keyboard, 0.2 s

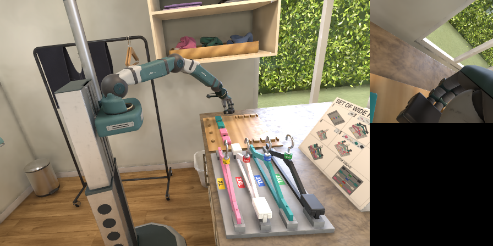R 260 523 1368, 16 98 -12, 60 0 80, 39, tips 14 18 124, 21 72 125, 5 72 125. Base. Camera 603, -4 39 92, 99 10 0

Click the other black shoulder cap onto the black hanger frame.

> d7 r13 s36 e3 j1 x15 middle 0 1 0
